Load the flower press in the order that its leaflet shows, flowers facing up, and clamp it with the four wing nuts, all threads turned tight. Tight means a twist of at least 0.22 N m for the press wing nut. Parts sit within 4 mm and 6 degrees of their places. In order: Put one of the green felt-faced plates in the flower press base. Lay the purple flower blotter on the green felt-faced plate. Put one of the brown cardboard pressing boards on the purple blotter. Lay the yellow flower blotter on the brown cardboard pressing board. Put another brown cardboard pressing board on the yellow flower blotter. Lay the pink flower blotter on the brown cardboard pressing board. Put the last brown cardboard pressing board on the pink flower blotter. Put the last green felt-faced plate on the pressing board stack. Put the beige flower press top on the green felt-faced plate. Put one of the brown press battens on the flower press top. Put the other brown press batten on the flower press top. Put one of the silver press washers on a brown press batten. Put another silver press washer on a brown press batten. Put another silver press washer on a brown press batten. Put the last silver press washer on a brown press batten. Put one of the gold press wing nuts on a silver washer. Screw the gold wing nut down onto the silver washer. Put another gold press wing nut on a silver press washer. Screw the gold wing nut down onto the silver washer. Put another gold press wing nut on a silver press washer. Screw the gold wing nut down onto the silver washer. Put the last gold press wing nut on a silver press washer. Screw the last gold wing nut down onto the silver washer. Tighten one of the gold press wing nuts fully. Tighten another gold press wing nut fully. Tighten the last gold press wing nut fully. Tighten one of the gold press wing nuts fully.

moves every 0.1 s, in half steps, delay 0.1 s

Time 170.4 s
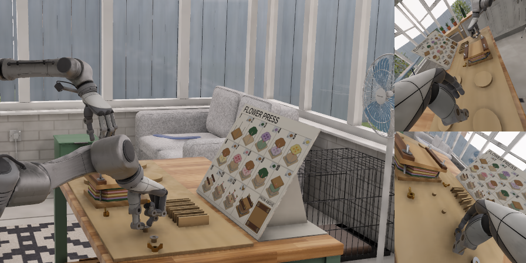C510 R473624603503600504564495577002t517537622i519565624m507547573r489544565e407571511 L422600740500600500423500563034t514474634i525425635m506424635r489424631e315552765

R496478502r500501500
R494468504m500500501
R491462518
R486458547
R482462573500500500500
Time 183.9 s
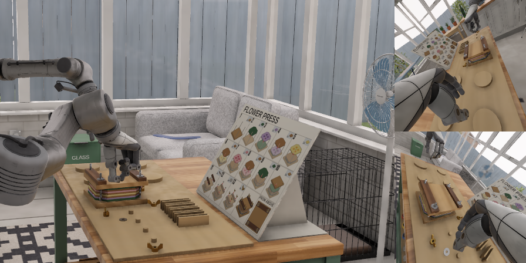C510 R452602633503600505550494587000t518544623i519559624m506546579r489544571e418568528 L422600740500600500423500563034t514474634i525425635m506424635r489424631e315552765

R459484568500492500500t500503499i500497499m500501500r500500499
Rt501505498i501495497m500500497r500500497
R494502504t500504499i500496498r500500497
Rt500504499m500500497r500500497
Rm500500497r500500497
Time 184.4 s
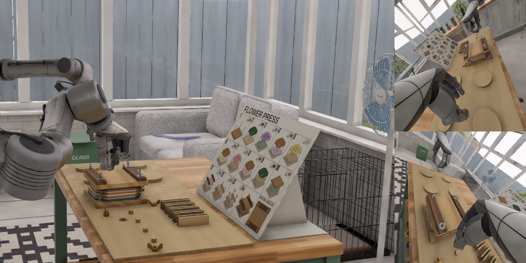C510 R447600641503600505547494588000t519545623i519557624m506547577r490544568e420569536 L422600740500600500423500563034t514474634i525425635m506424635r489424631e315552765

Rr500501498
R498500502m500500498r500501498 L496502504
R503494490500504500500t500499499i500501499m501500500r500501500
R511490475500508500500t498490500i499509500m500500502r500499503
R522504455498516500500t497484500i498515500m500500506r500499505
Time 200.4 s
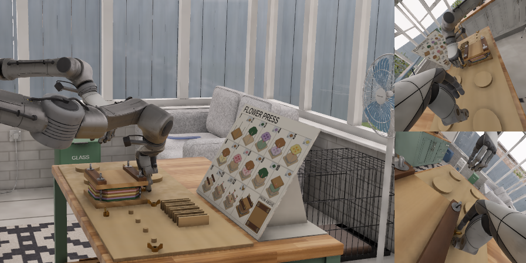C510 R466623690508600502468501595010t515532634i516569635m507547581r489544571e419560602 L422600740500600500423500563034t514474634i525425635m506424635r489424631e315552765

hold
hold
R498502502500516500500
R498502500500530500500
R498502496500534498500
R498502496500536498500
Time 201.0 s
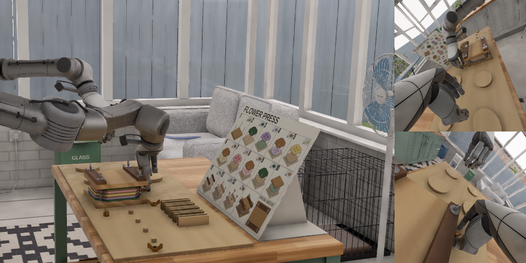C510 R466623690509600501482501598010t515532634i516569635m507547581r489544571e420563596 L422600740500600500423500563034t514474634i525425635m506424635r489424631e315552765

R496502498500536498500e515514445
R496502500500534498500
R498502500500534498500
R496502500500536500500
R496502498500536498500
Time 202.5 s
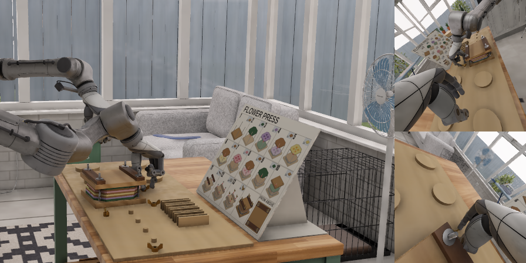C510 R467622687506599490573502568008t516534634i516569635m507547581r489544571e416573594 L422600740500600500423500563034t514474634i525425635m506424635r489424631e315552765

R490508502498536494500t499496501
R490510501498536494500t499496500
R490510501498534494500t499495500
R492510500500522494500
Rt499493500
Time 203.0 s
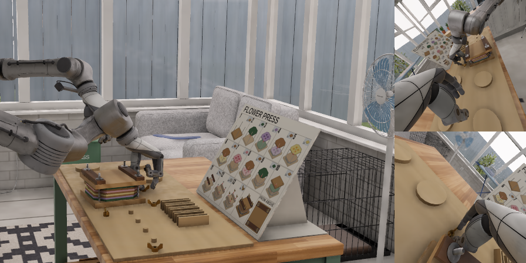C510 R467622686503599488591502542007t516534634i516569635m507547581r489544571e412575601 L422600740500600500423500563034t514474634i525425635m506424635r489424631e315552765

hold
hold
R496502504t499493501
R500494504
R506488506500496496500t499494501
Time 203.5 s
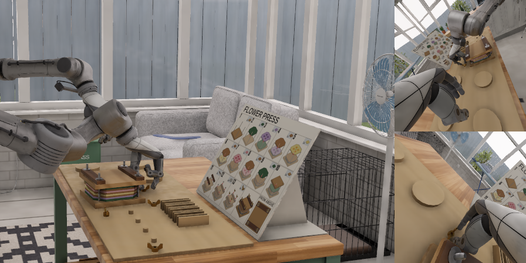C510 R467622686504599488591502541011t515531634i516569635m507547581r489544571e412574601 L422600740500600500423500563034t514474634i525425635m506424635r489424631e315552765

R510484505500490498500
R508488504502478500500t500502500
R504490504502468500500t501504499
R502492504502462502500t501505499
R500492506504460504500
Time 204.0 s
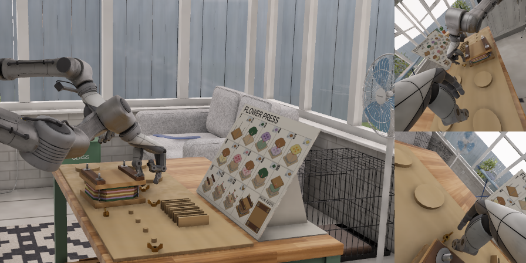C510 R469618687507599489582501557012t515530634i516569635m507547581r489544571e415572597 L422600740500600500423500563034t514474634i525425635m506424635r489424631e315552765

R500494506504462504500e527490445
R500496504504462504500
R498496504502460504500
R498498504502462504500
R496500504502462506500
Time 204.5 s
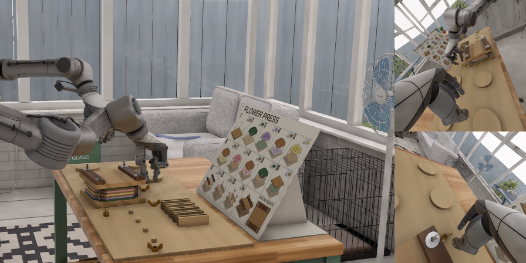C510 R470617688507600494556501583010t515532634i516569635m507547581r489544571e420569591 L422599740500600500423500563034t514474634i525425635m506424635r489424631e315552765

R496500502502462506500
R496498502502462504500
R496500504502462504500
R494502504502462506500
R494502502500462506500
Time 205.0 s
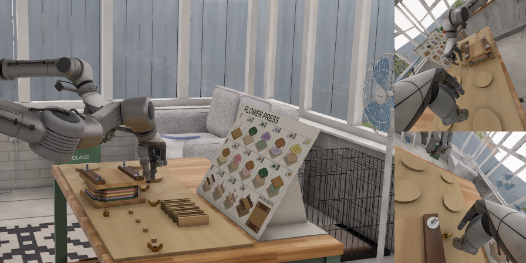C510 R469617689504600498523501597010t515532634i516569635m507547581r489544571e422564591 L422599740500600500423500563034t514474634i525425635m506424635r489424631e315552765

R494500502500462504500
R494500504500462504500
R496500504500464504500
R496500502500470504500
R494502502500482504500
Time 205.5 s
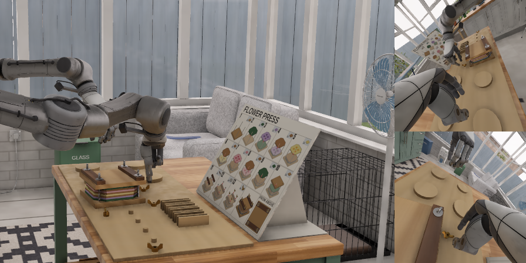C510 R468617689501600500488500599010t515532634i516569635m507547581r489544571e420558599 L422600740500600500423500563034t514474634i525425635m506424635r489424631e315552765

hold
hold
hold
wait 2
R500502500
hold
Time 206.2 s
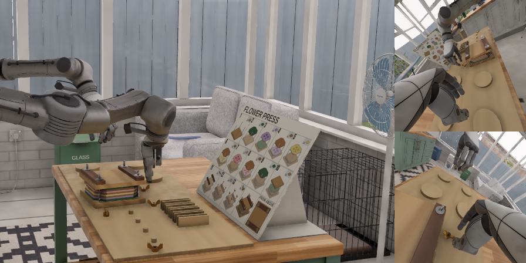C510 R468617689500600500483500599010t515532634i516569635m507547581r489544571e420558601 L422599740500600500423500563034t514474634i525425635m506424635r489424631e315552765

hold
hold
R496518502500500498500
R496536502
R496536500
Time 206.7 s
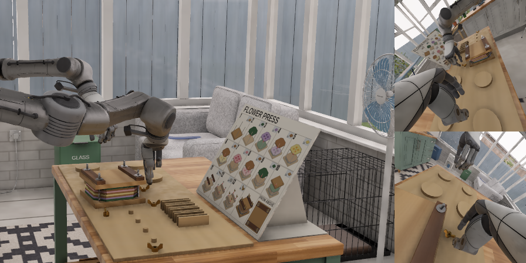C510 R468620689500600500484500599010t515532634i516569635m507547581r489544571e419559601 L422599740500600500423500563034t514474634i525425635m506424635r489424631e315552765

R498522500
R498510502
hold
hold
hold
Rt500502500i500498500
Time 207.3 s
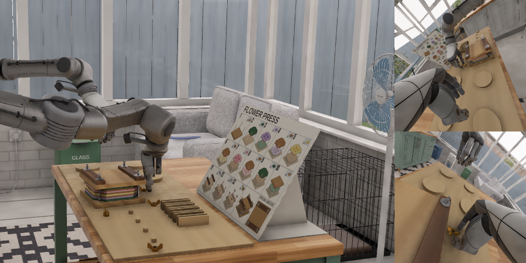C510 R468623689500600500483500599009t516532634i516568635m507547581r489544571e418561602 L422600740500600500423500563034t514474634i525425635m506424635r489424631e315552765

Rt500503500i500497500
Rt500503500i500497500
Rt500503500i500496500
Rt500503500i500496500
Rt500503500i500496500
Rt500503500i500496500
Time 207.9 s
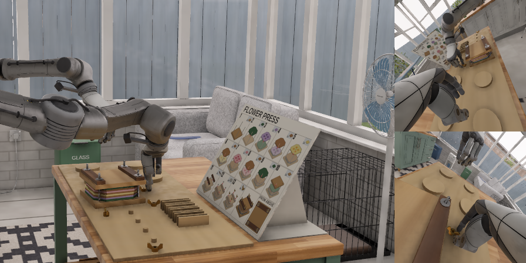C510 R468623689500600500483500599002t516537634i517563635m507547581r489544571e418561602 L422600740500600500423500563034t514474634i525425635m506424635r489424631e315552765

Rt500503500i500496500
Rt500503500i500496500
Rt501503500i501496500
Rt501503500i501496500
Rt500504500i500497500
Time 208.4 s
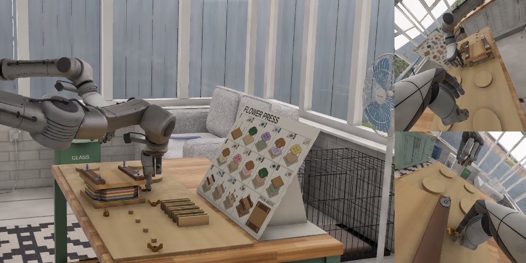C510 R468623689500600500483500599000t517540634i518558636m506547581r489544571e418561602 L422600740500600500423500563034t514474634i525425635m506424635r489424631e315552765

Rt500508497i501491496m500500499r500500499
Rt502518493i504480491m500500496r500500497
Rt503526488i506473486r500500497
Rt503526488i505475487m500500496r500500497
Rt502526489i505474487m500500497r500500497
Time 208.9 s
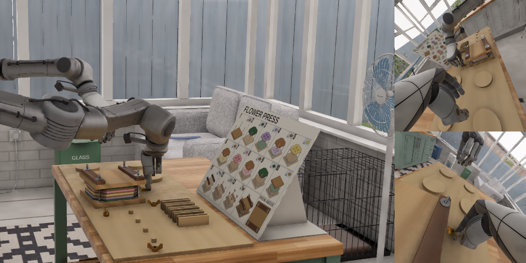C510 R468623689500600500483500599000t517543633i518556635m507547576r489544568e418561602 L422600740500600500423500563034t514474634i525425635m506424635r489424631e315552765

Rt502525489m500500497r500500497
Rt502525489m500500497r500500497
Rt503525488m500500497r500501497
Rt503525488m500500497r500501497
Rt503525488m500500497r500501497 Lt500497500i500495501
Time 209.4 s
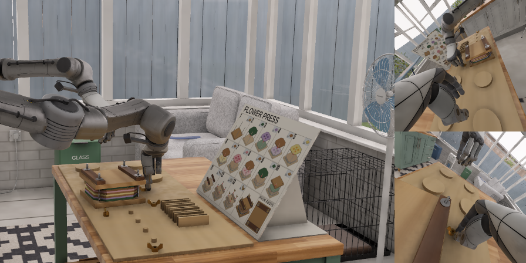C510 R468623689500600500483500599000t517543633i518556635m507547572r489544563e418561602 L422600740500600500423500563034t514474634i525425635m506424635r489424631e315552765

Rt503525489i505473486m500500497 Lt503484500i502474500m500486504r500494501
Rt502525489m500501498r500501498 Lt508456492i503450491m500456502r498473502
Rt502525489m500501498 Lt513435476i503440479m499435492r496452496
Rt502525489r500502499 Lt513439468i502450472m498430473r494439482
Rt502525489 Lt508464476i501474481r494450474
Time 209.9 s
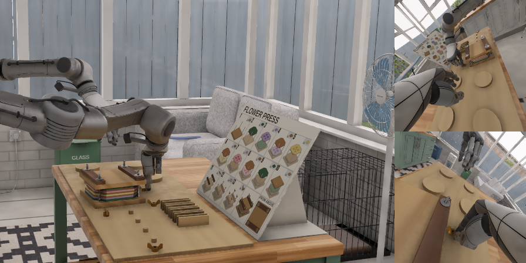C510 R468623689500600500483500599000t517543633i518556635m507548568r489546560e418561602 L422600740500600500423500563039t526412616i528358617m506356629r485374628e315552765

Rt502525489 Lt503488490i500488489m499481483
Rt502525489 Lt500500499i499500501m500499498
Rt502525489 Lt499507502i493524519m499524516r500507506
Rt502525489 Lt497522498i489560531m499576516r502550522
Rt502525489 Lt495541487i492585523m501605480r506596502
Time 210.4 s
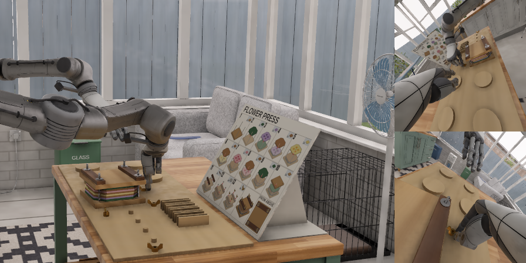C510 R468623689500600500483500599000t517543633i518556635m507548568r489547560e418561602 L422600740500600500423500563017t528406606i521374628m504371634r482363620e315552765

Rt502525489 Lt494545482i498574506m503582450r507594460
Rt502525489 Lt497528484i501541498m502535451r505554443
Rt502525489 Lt499510489i501515497
Rt502525489 Lt500502497i500505499m500501493r501501487
Rt502525489 Lt500502499i500504499
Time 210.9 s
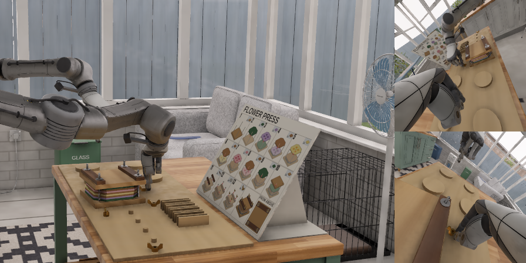C510 R468623689500600500483500599000t517543633i518556635m507548568r489547560e418561602 L422599740500600500423500563000t522451590i519445636m506453581r489456573e315552765

R498498500t502525489 Lt500501498i500503499
R498490500t502525489 Lt500501498
R498478502t502525489
R496466502t502525489 Lt500500498
R496452502t502525489e522478463
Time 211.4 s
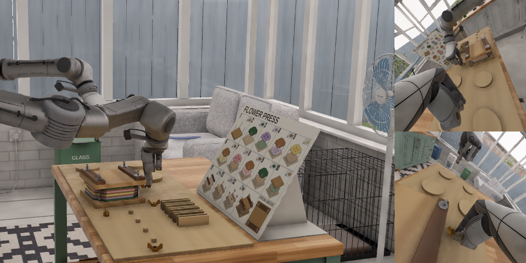C510 R468619689500600500483500599000t517543633i518556635m507548568r489547560e420559600 L422600740500600500423500563000t522452588i519449634m506453581r490457572e315552765

R498436500t502525489
R498424500t502525489
R498420498t502525489
R497436476502506502500t502525489 L501502490498500496500
R497464440506518502500t502525489 L506502466494502492500
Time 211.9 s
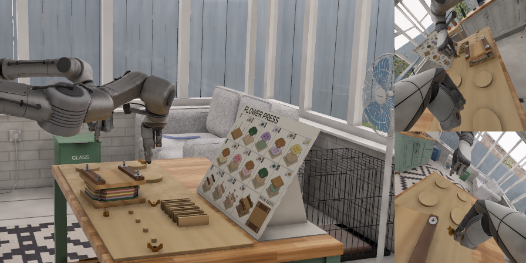C510 R468600687501600501485500599000t517543633i518556635m507548568r489547560e425551593 L423600740501600499423502563000t522452587i519449634m506453581r490457572e315552765

R495488410508524502500t502525489 L513500439489504489500
R493500398508526502500t502525489e516534339 L520498423487504485500
R491504408508524502500t502525489 L522498415485504483500
R490510426506520502500t502525489 L522500415483506483500
R494512452504514502500t502525489 L520502417483506483500
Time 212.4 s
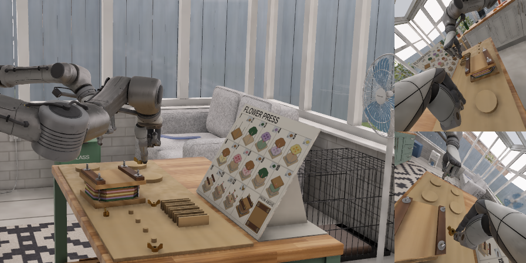C510 R466598664502600508507492599000t517543633i518556635m507548568r489547560e428559560 L429599718514598487427519565000t523452587i519449634m506453581r490457572e316560762

R497510480t502525489 L522502415483506483500
Rt502525489 L524500415483504483500
R496502502t502525489 L524500413483504483500
Rt502525489 L522500413483506483500
Rt502525489 L522500413483506481500
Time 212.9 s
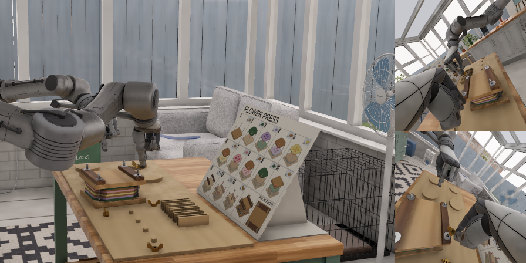C510 R466599661501600509510491599000t517543633i518556635m507548568r489547560e427560557 L436598693528592472434539564000t523452587i519449634m506453581r490457572e322571756

Rt502525489 L522502415483504481500
Rt502525489 L522504415483504483500
Rt502525489 L518516429485504485500
Rt502525489 L512534453489502489500
Rt502525489 L505548476
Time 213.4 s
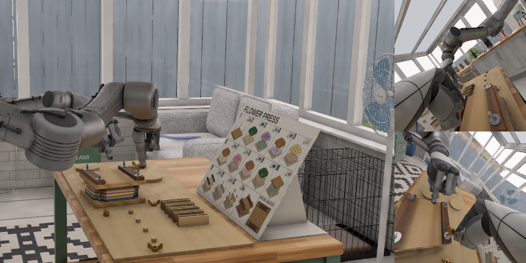C510 R466599661501600509510491599000t517543633i518556635m507548568r489547560e427560557 L442600671538583459443556560000t523452587i519449634m506453581r490457572e327584747

Rt502525489 L502552494498502496500
Rt502525489 L500544504
Rt502525489 L498532504500500500500
Rt502525489 L496524504
Rt502525489 L496522504
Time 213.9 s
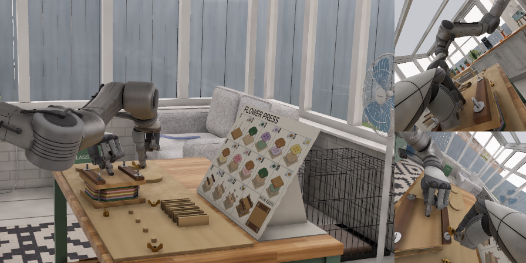C510 R466599661501600509510491599000t517543633i518556635m507548568r489547560e427560557 L443609670540582458444558560000t523452587i519449634m506453581r490457572e327588744

Rt502525489 L498524504
Rt502525489
Rt502525489 L500522504
Rt502525489
R500502502t502525489 Li500502499
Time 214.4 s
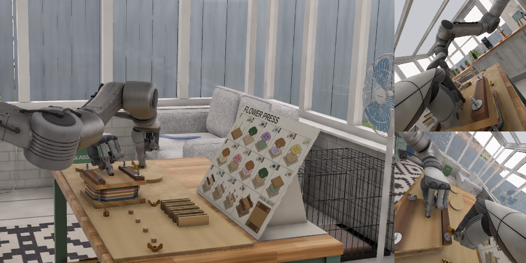C510 R466599661501600509510491599000t517543633i518556635m507548568r489547560e427560557 L442609670540581458445558560000t523452587i518447635m506453581r490457572e327588744

Rt502525489 Li500503499
Rt502525489 Li500502499
R500502502t502525489
Rt502525489 Li500502499
R500502502t502525489 Li500503499
Rt502524489
Rt502524489 Li500502499
Rt502525489
R498504502502500500500t502525489 Li500501500
R498508502504500500500t502524489
R500510502t502524490
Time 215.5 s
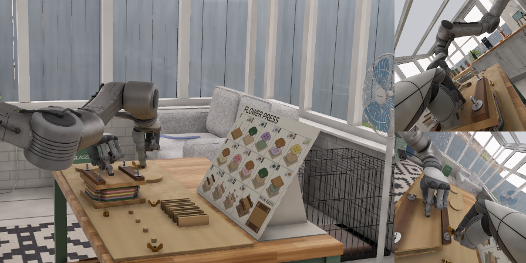C510 R466599661501599510510490599000t517543633i518556635m507548568r489547560e427561557 L443609670540581458445558560000t523452587i518447635m506453581r490457572e327588744

R500510502502500498500t502524490 Li500503499
R498512502t502524489 Li501504498
R498516502t502525489 Li501505498
R498516502t502525489
R498514502t502525489
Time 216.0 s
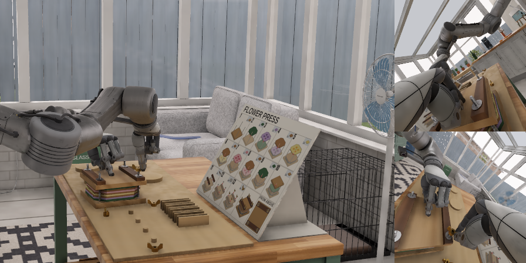C510 R466602661502599511510488599000t517543633i518556635m507548568r489547560e426563556 L443609670540581458445558560000t523452587i518447635m506453581r490457572e327588744

Rt502525489
Rt502525489
Rt502525489
Rt502525489
Rt502519492i504479490
R498504500498500502500t500507498i501493497
R498504498496500502500t500499500i500501500 Li500502499
R498504496496500500500
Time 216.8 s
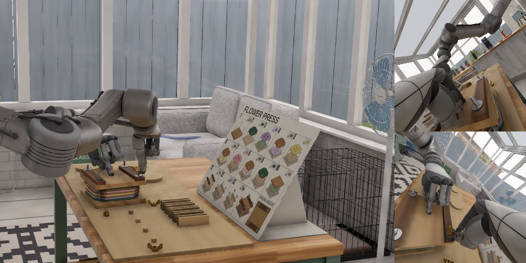C510 R466603660502599511510489599000t517542634i518557635m507548568r489547560e426563556 L443609670540581458445558560000t523452587i519448635m506453581r490457572e327588744

R498504494496500500500t500499500
R498504494494500500500t500498500i500499499 Li500501499
R498502494494498500500t499496500i500500499
R498502494494498500500t499493500i500505498m500499503r500499503 Li500501499
R498502494t498490500i499509498m500500505r500497507 Li500500499
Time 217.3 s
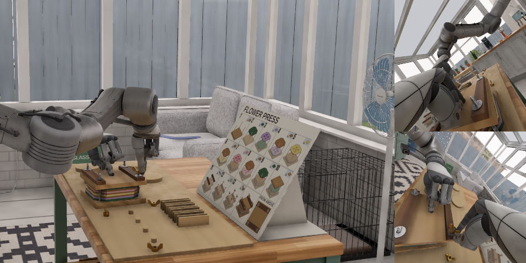C510 R466603659501600507509493599000t517539633i517563636m507548568r489547560e427562556 L443609670540581458445558560000t523452587i518447635m506453581r490457572e327588744

R498500494496500502500t498488501i499513498m500497506r500497507
R498500496494500502500t498488501i499516499m500499507r500498507
R500500496494500500500t498489500i499511500m500501505 Li500499500
R498500496494498500500t499494500i500504501m500501505r500500503
R498500496
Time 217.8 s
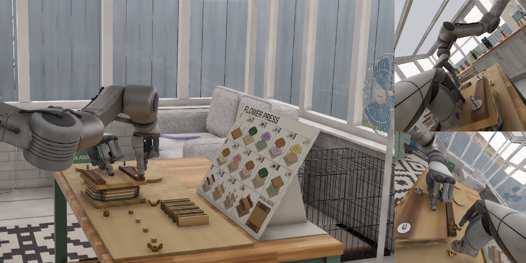C510 R466603657501600502509498600026t514522634i516581634m507547577r489543570e427560556 L443609670540581458445558560000t523452587i518447635m506453581r490457572e327588744

R500500496496500500500
R503500488m500500501 Li499499500
R505502480
R499504476
R489504479i500497500 Li500499500
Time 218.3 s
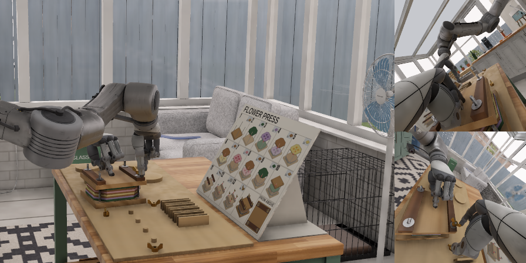C510 R466602653500600500509500600028t514521634i516584635m507547580r489544571e427559553 L442610670540581458444558560000t523452587i518446635m506453581r490457572e327588744

R479504485i500495500
R470504496i501494500
R466504508i502493500
R463504522
R468506532i502497501 Li499498500
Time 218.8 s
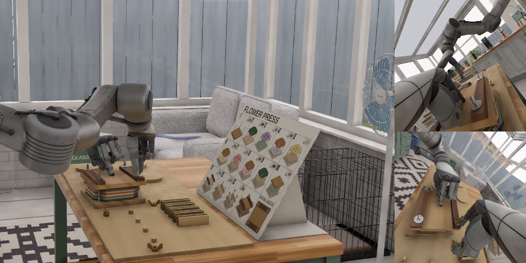C510 R461602650501600500510499600025t514521634i515578635m507547580r489544571e427561550 L443609670540582458444558560000t523452587i518446635m506453581r490457572e327588744

R478506535i502500501 Li499498500
R492506532 Li499498500
R507504528i500506501
R521506517i499507501
R528504507i499507500
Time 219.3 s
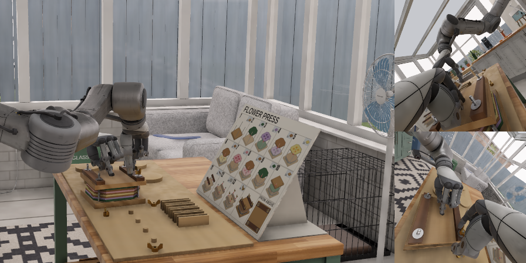C510 R459602658500600500508500600024t514521634i518575636m507547580r489544571e427561556 L442610670540581458444558560000t523452587i518445635m506453581r490457572e327588744

R530502495i499506500
R527502487i498505500
R523502479i498503500
R513502475i499500499
R499504474i499497499
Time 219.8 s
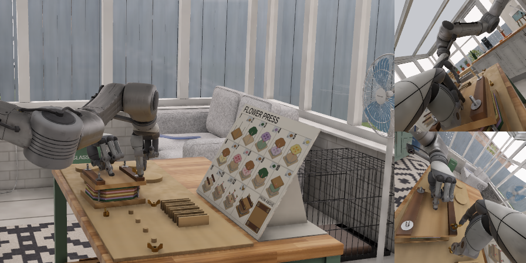C510 R466602654500600500508500600029t514521634i516586636m507547580r489544571e427559554 L442610670540581458444558560000t523452587i518445635m506453581r490457572e327588744

R487504479i500495499e495496448
R477504487i500493499
R470502500i501493500
R466502510i502493500
R463504522i502494500
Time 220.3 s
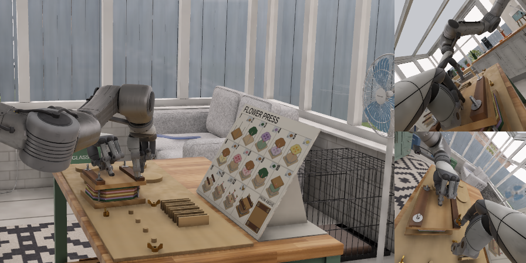C510 R463602650501600500510500600027t514521634i515582635m507547580r489544571e427559549 L443610670540581458444558560000t523452587i518446635m506453581r490457572e327588744

R468504532
R478506535i502500500
R492506532i501504501
R507506528i500507501
R521504517i500507501
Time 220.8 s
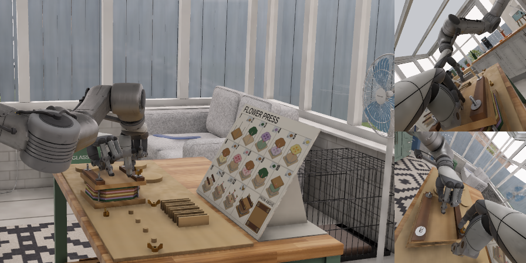C510 R458602656500600500509500600023t514521634i517574635m507547580r489544571e427560555 L442610670540581458444558560000t523452587i518445635m506453581r490457572e327588744

R528504507i499507501
R530502497
R529502487500500500500i498505501
R521502479
R513504475i499499500
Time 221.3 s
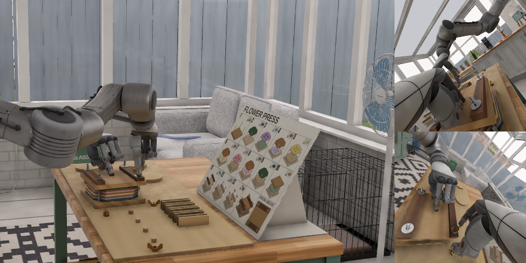C510 R466603655500600500508500600029t514521634i516585636m507547580r489544571e428559555 L442610670540581458444558560000t523452587i518445635m506453581r490457572e327588744

R505504484i500495499
Ri500494499
Ri500493499
Ri501494499
R496502500i501493499
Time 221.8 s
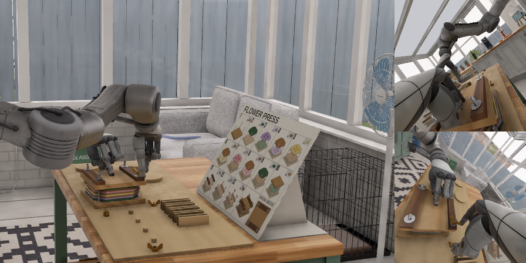C510 R467603653500600500508500600028t514521634i515584636m507547580r489544571e427559554 L442610670540581458444558560000t523452587i518445635m506453581r490457572e327588744

R492502492
R485502485i501494500
R475502489i501494500
R470502498
R468502510 Li500499500
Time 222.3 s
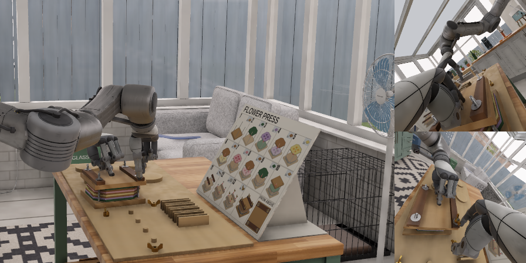C510 R464603650501600500509500600026t514521634i515580635m507547580r489544571e427560549 L442610670540581458444558560000t523452587i518445635m506453581r490457572e327588744

R467504520
R471504529i502499500
R480506533
R496506532i501505501
R509504528i500507501
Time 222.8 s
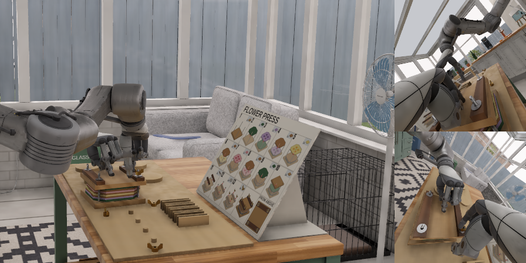C510 R458603655500600500509500600023t514521634i518573635m507547580r489544571e427561554 L442610670540581458444558560000t523452587i518445635m506453581r490457572e327588744

R521504517i499508501
R528504505i499506501
R532504492i499506500
R529502485i498504500
R521502479
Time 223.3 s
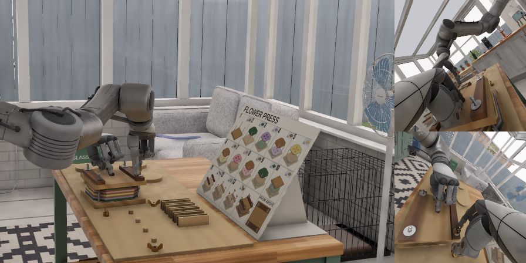C510 R464603656500600500508500600027t514521634i517582636m507547580r489544571e427560556 L442610670540581458444558560000t523452587i518445635m506453581r490457572e327588744

R511502475 Li500500499
R499502476i499497500
R487502481i500495500
R477504489i500494499
R470504498i501492499
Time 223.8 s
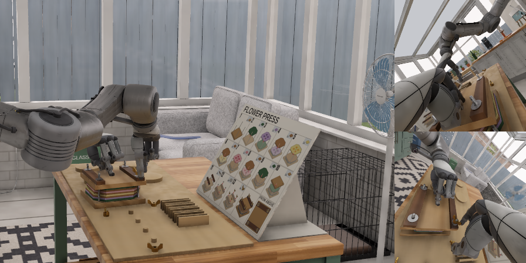C510 R465603650500600500509500600029t514521634i515586636m507547580r489544571e427560550 L442609670540581458445558560000t523452587i518445635m506453581r490457572e327588744

R466504510i502493499
R463504522i502494500
R466504532
R478506535 L498522506
R492508532i501504501
